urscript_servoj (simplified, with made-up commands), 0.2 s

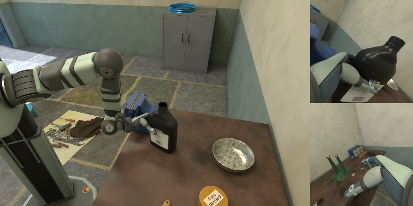R joints 142 47 77 128 48 14 43, 476 -34 384, 29 85 -45, 94 -33 -1, 81, tips 13 -10 103, 18 89 104, 3 90 105, -11 90 102. L joints 133 56 -51 128 -46 103 54, 235 624 110, 73 67 -9, 68 -74 0, 81, tips 13 10 103, 18 -89 104, 3 -89 105, -11 -90 102. Torso joints 749. Camera 755 417 644, -75 27 -60, 35 93 -2
right: servoj([2.4829, 0.8119, 1.3392, 2.2319, 0.8374, 0.2429, 0.7461])
right: rq_move(0)
right: set_thumb([0.013, -0.010, 0.103])
right: set_index([0.018, 0.089, 0.104])
right: set_middle([0.003, 0.090, 0.105])
right: set_ring([-0.011, 0.090, 0.102])
left: servoj([2.3287, 0.9819, -0.8926, 2.2345, -0.8074, 1.7988, 0.9486])
left: rq_move(0)
left: set_thumb([0.013, 0.010, 0.103])
left: set_index([0.018, -0.089, 0.104])
left: set_middle([0.003, -0.089, 0.105])
left: set_ring([-0.011, -0.090, 0.102])
set_torso([0.749])

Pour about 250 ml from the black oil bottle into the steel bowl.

left: servoj([2.3496, 1.0426, -0.8522, 2.1688, -0.8070, 1.7743, 0.8707])
